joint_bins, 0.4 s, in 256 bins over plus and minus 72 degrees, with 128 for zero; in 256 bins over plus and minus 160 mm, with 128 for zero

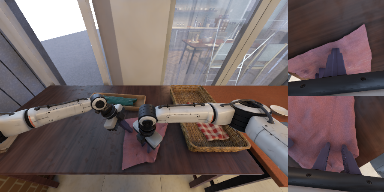R joints 75 17 -94 105 74 -86 -44, 365 -13 14, 0 0 -100, -73 -68 0, 33. L joints 70 42 -88 98 91 -59 -50, 458 80 18, 0 -45 -89, 98 -17 9, 0. Torso joints 356. Base. Head 0 40. Camera 154 0 535, 77 0 -64, 0 -100 0

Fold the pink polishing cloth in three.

128 127 128 126 128 128 127 67 128 129 130 123 131 126 122 0 128 128 128 128 128 128
